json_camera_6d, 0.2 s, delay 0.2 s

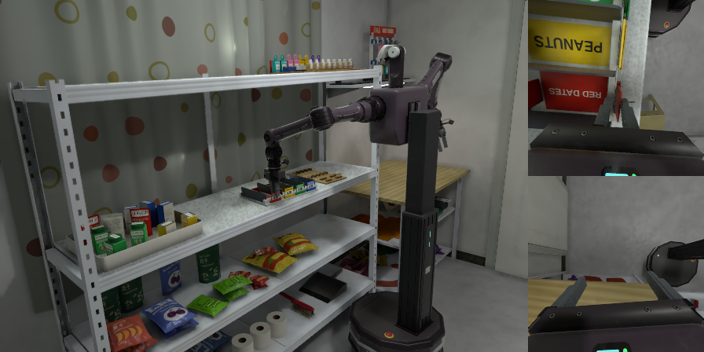R 1113 -176 2440, 30 95 9, -61 27 -74, 110. L 56 86 1944, 4 97 25, 64 17 -75, 18. Base. Camera 633, -5 -97 -26
{"right": {"position": [1.113, -0.176, 2.440], "rotation": [0.729, -0.170, -0.663, -0.614, 0.266, -0.743], "gripper": 0.110}, "left": {"position": [0.056, 0.086, 1.944], "rotation": [0.766, -0.194, 0.613, 0.641, 0.165, -0.749], "gripper": 0.018}, "base": [0.000, 0.000, 0.000]}

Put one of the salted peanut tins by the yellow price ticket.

{"right": {"position": [1.113, -0.175, 2.440], "rotation": [0.730, -0.169, -0.662, -0.614, 0.264, -0.744], "gripper": 0.110}, "left": {"position": [0.059, 0.055, 1.931], "rotation": [0.645, -0.227, 0.730, 0.763, 0.130, -0.634], "gripper": 0.067}, "base": [0.000, 0.000, 0.000]}
